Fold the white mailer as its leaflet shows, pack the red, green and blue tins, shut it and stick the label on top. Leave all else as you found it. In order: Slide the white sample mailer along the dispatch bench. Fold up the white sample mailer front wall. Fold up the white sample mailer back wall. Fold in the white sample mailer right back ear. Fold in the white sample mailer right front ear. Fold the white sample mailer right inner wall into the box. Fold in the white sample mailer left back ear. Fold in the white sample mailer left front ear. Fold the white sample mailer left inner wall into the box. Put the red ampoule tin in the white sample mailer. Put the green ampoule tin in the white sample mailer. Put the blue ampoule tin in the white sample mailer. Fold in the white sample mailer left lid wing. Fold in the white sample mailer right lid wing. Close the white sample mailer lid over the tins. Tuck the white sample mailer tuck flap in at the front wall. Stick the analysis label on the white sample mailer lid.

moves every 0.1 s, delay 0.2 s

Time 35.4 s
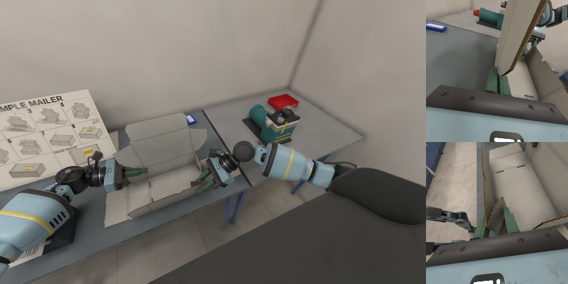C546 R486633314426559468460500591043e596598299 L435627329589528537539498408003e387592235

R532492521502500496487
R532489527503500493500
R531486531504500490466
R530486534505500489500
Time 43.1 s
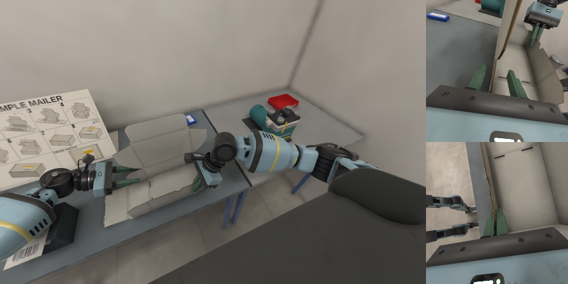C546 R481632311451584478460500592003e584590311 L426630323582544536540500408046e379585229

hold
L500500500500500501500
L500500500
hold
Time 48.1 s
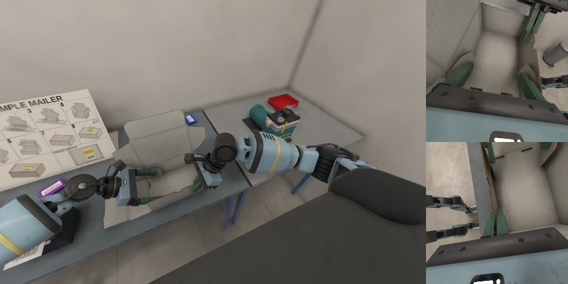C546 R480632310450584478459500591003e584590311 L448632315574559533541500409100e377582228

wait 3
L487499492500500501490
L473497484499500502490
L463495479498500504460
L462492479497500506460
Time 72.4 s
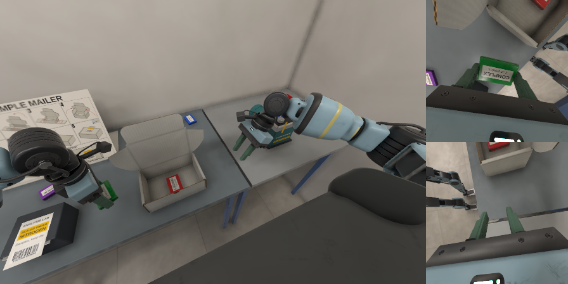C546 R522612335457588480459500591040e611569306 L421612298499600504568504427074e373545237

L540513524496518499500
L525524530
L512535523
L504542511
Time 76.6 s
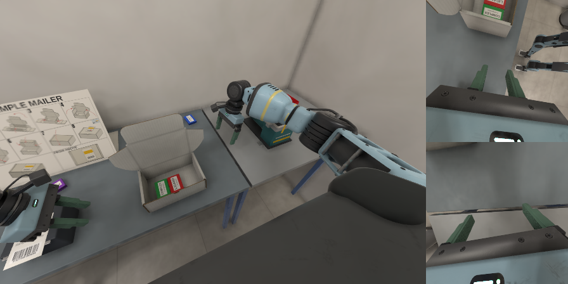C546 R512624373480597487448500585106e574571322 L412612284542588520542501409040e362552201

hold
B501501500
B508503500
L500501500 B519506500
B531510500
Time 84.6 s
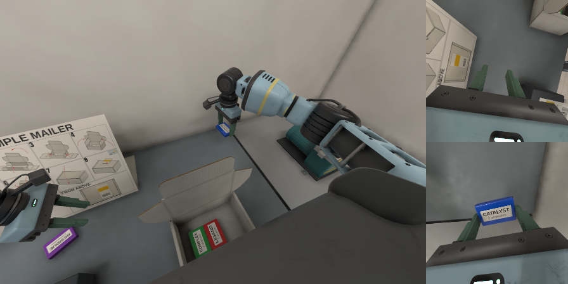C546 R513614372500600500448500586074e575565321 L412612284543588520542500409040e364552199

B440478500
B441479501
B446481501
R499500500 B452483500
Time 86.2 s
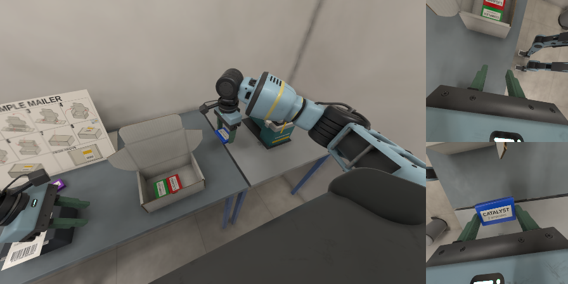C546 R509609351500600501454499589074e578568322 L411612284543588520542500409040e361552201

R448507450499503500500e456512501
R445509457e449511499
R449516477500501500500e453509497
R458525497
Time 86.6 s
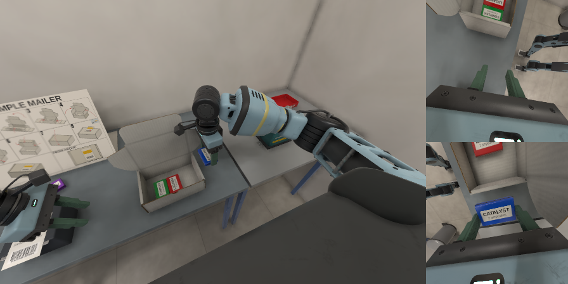C546 R489612329501600500458500591074e561573323 L411612284543588520542500409040e362552201

R474534506
R489542504
R497544502
R497540501
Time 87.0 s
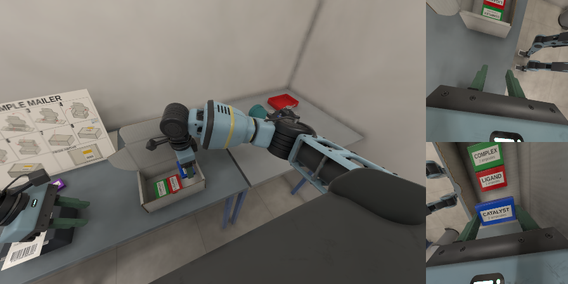C546 R474621326501600500458501591074e550576321 L412612284543588520542500409040e362552201

R495530499
R494519498e495505496
R496511498
R498506499
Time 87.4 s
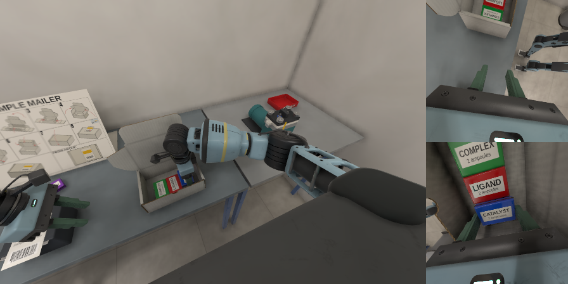C546 R472637326500600500458500591075e549583317 L411612284543588520542500409040e362552201

hold
hold
hold
R499506499500500500512
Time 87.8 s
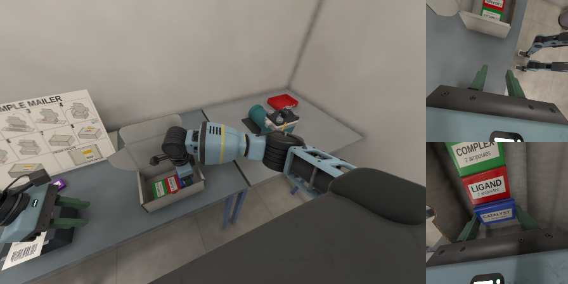C546 R471639326501600500458500591074e547583317 L411612284543588520542500409040e362552202

hold
hold
hold
hold
hold
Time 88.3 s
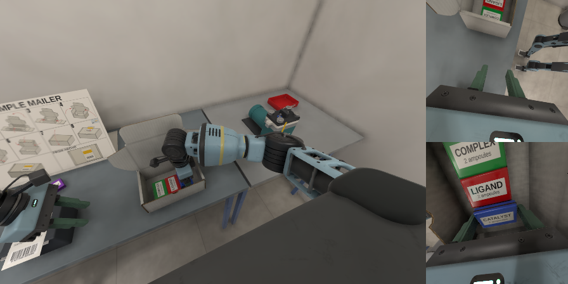C546 R471640325501600500458501591086e547584316 L411612284543588520542500409040e362552201

hold
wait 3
R501499501
hold
hold
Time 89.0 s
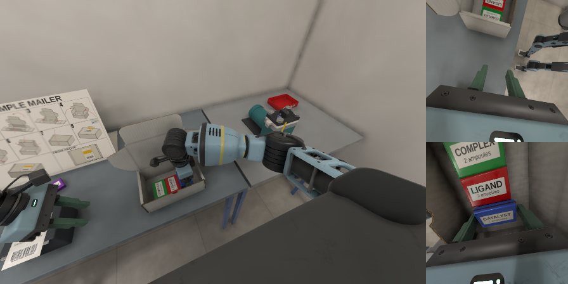C546 R471640325501600500458500591086e547584317 L411612284543588520542500409040e362552201

hold
R500497500
R500494500500500500480
hold
hold
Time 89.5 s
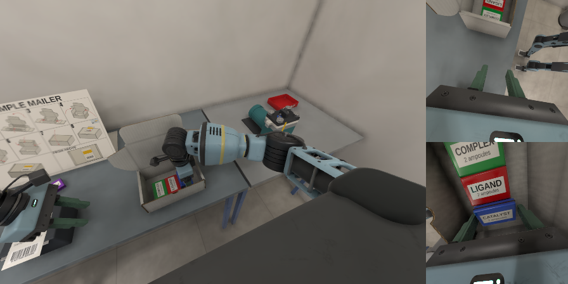C546 R471638326500600500458500591084e548583317 L411612284543588520542500409040e362552201

hold
R500500500500500500490
R500500500500500500490
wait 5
R502500501501500497500
R505500502503500494500
R503501501505500490500
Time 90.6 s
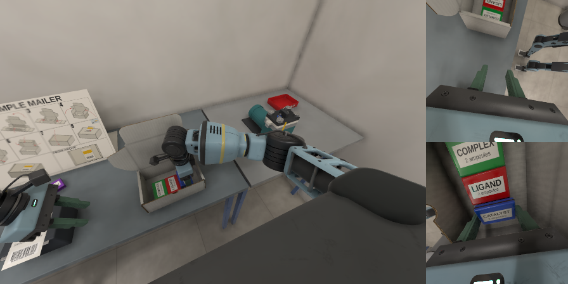C546 R471638326500600500458500591074e548583317 L411612284543588520542500409040e362552201

R500502500506500487500
R498503499506500486500
R498503499506500486500
R499502499504500491500
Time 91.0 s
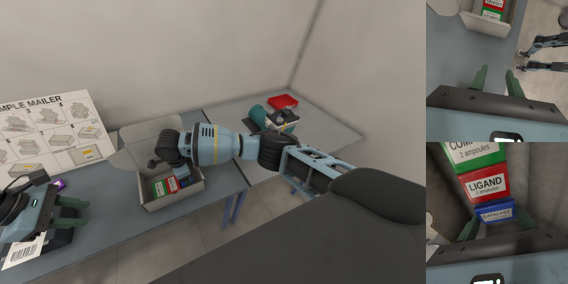C546 R472639326517598507458500591074e538581316 L411612284543588520542500409040e362552201

hold
hold
hold
hold
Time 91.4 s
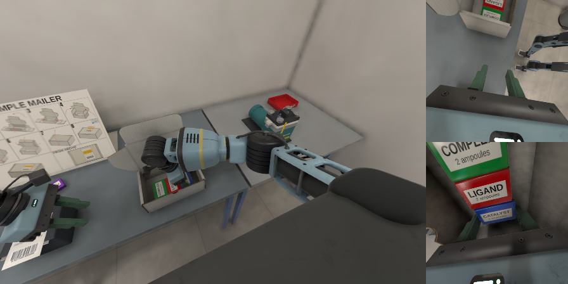C546 R472639326527595512458500591074e534580315 L411612284543588520542500409040e362552201

R500500500500500500512
hold
hold
hold
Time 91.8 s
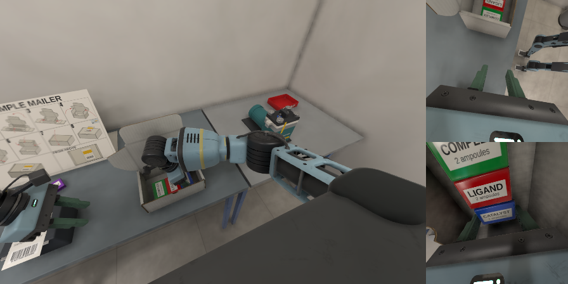C546 R472639326527596512458500591085e534580315 L411612284543588520542500409040e362552201

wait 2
R500479500e501489506 L498498512505500489486
R501458499500500501495e503481510 L495496523510501478473
R501451496498500504500e509479512 L492495529512500474500
R503458492496500507481e516477513 L493494529513500474479
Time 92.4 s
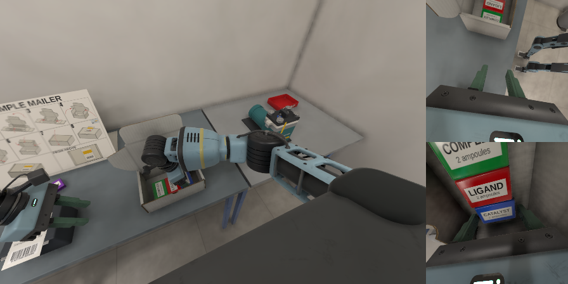C546 R472633326527596512458500591086e535576317 L411611287552582524542500409028e362554201

R506472488493500514500e531488513 L494494529513500473500
R508486484490500521484e544505508 L495494527512500475500
R510496480488500524500e552518503 L497497517507500485500
R510496480488500525483 L499497506503500495500
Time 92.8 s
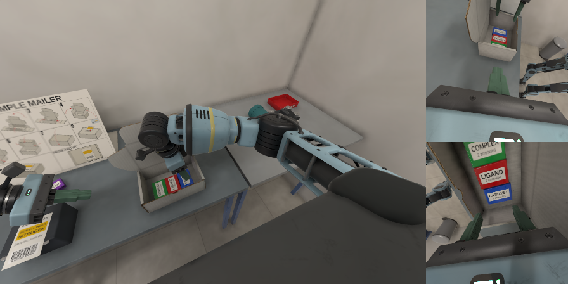C546 R473619323515599507458500591066e542570321 L408609298576555535542500409000e363561204

R510498479488500525500 L500499500501500499500
R509497481489500523500
R505499488493500514500
hold
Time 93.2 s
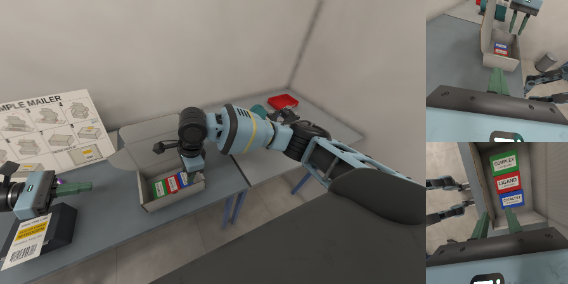C546 R478616313474596488458500591036e570581319 L407608302582542538542500409000e364565207

R499500500499500501500 L500501500
hold
hold
hold
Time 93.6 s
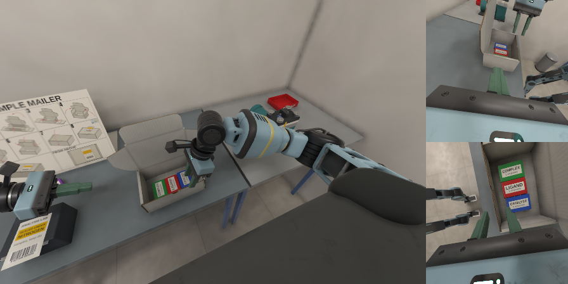C546 R479616311466593484458500591036e573582318 L407608302582542538542500409000e365565207

hold
hold
L501500500
hold
hold
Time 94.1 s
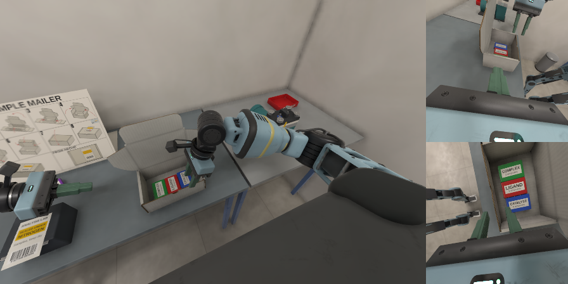C546 R479616311466593484458501591036e573582318 L407608302582542538542500409000e364565207

hold
R497512498
R494523496
R492527496
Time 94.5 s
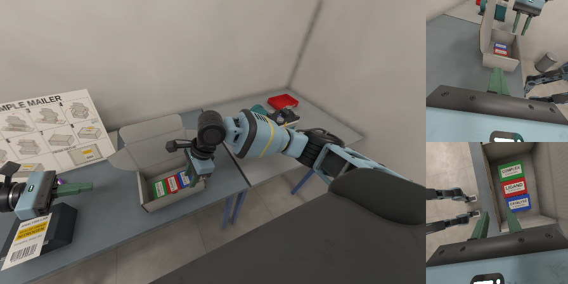C546 R478618311466593484458500591036e572583317 L408608302582542538542500409000e364565207

R491525497 L500500504500500499500
R491524496 L503501520502500495500
R492522496500500500482 L506502538504500491500
R495514498 L505503547505500489500
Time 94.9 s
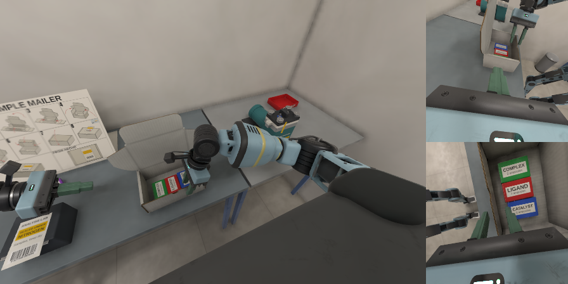C546 R475628309466593484458501591036e570587316 L407608304583541538542500409000e365566208

R499505499500500500473 L505503545504500491500
R500500500 L514501533503500495500
L524499519501500498514
L524500498
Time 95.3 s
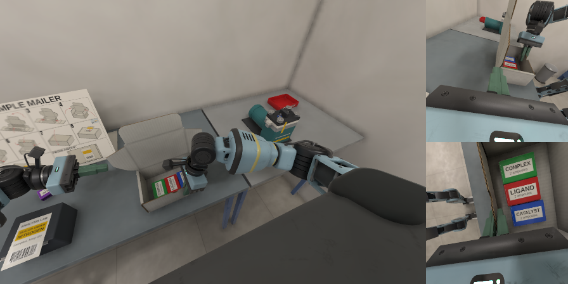C546 R473632308466593484458501591003e569590314 L412610323588526540541500409000e374575228

L520501483500499500532
L519500483
L523500492500500500526e497498493
L527500502e501498504
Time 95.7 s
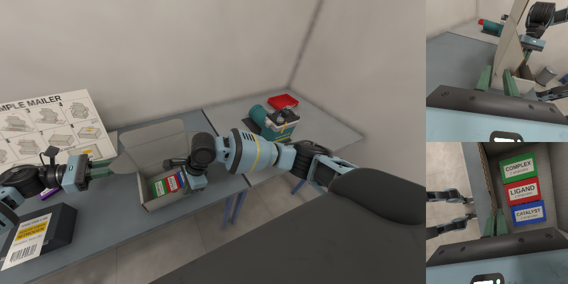C546 R474632308466593483457501590003e569590314 L421610320588526541543500409039e372576223

L528499508
L529500511
L528499512500500500481
L528500514
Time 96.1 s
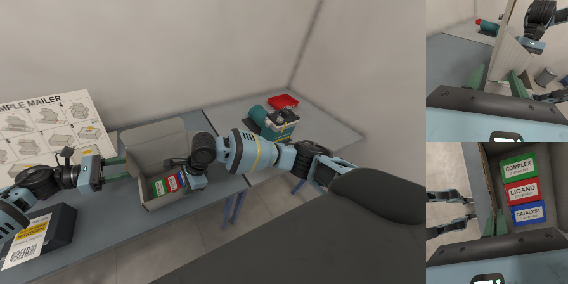C546 R474632308466593484458501591003e569590314 L432610322588526541542500409053e374576226

L524500515500500500469
L514500512
L505500508500500500490
L499501506500500500491
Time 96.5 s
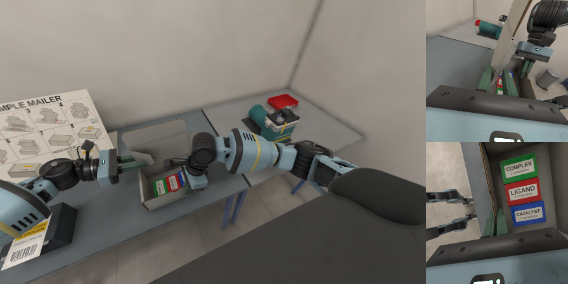C546 R474633308466593484459501591003e569590314 L441610328588526541542500409018e377578233

R499500500501499500513 L498501505500500500493
L499501503500500500495
hold
R500500500
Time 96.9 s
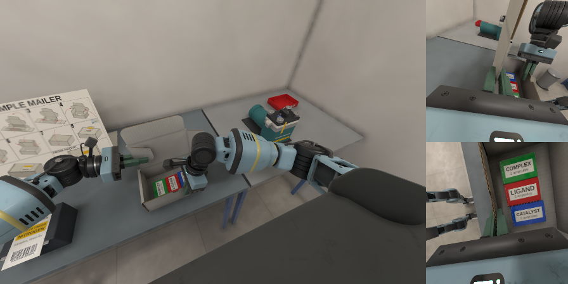C546 R473632308466593484458501591016e568590314 L441610330588526540542500409008e379578235

R501496501500500501507
R508480504498500505500e515491504
R516463509496500509500
R524462518494500513500
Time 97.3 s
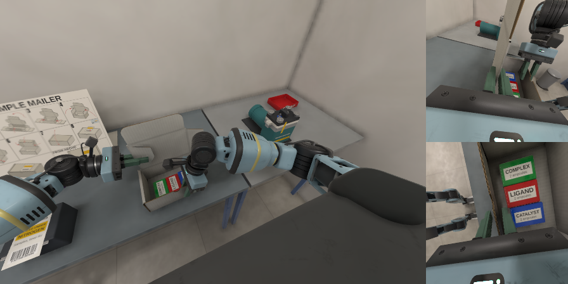C546 R474631309465592484458500591023e569590314 L441610330588526540542500409008e379578235

R529471526492500516494
R532480531491500518500
R533483533492500518491
R533484533492500517500
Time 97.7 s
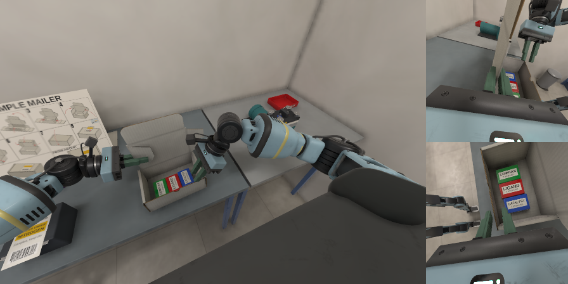C546 R485616317447581476458500591017e584585313 L441609330588526541542500409008e378578234

R532484534492500518496
R527485536492500518500
R520486539492499518500
R506486543492499517500
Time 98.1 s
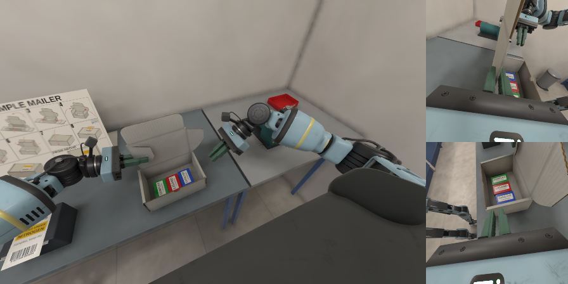C546 R499609332428561467459500591008e600584307 L441609330588526541542500409008e378578234

R493488547492500516492
R483490546493500514500
R477492541494500512500
R470494524497500508500
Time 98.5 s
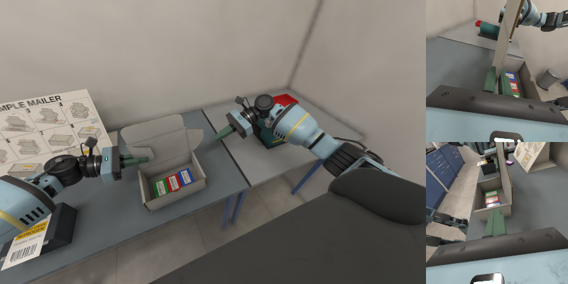C546 R499603353415535461458501591000e588588311 L441609330588526541542500409008e378578234

R464498505498500504510
R471500488
R485501478500500500533e510508493
R494501474e518508490
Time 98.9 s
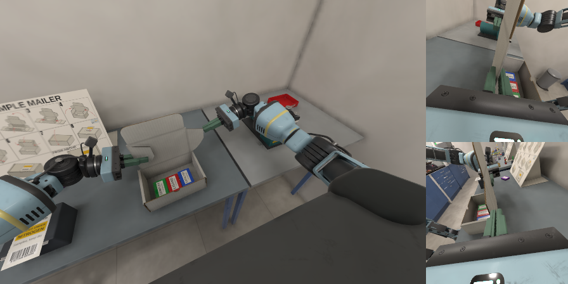C546 R487602359412526459458501591008e575587315 L441609330588526541542500409008e378578234

R492500474500500500529e514508490
R484500478
R477500481500500500507
R473500483
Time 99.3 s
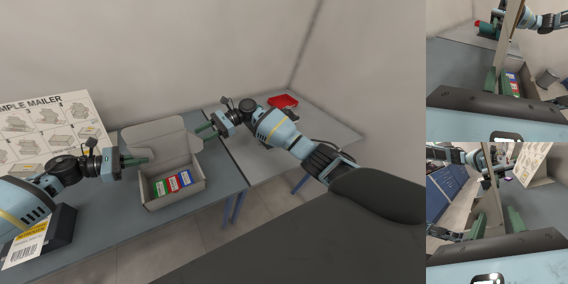C546 R482602347412526460458500591052e580592311 L441610330588526540541500409008e379578235

R471501485500500500480
R470501487
R470500490500500500468
R478500497
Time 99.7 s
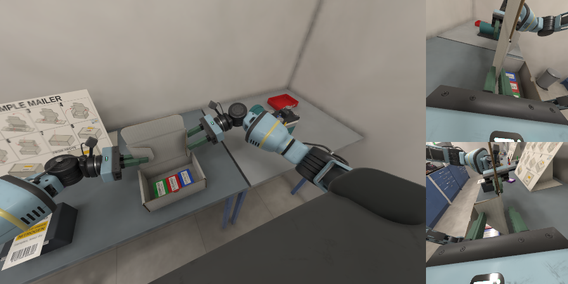C546 R470602341412526460458500591035e574594310 L441610330588526540542500409008e378578235

R488500501500500500478
R495500504
R497500504
R497500504
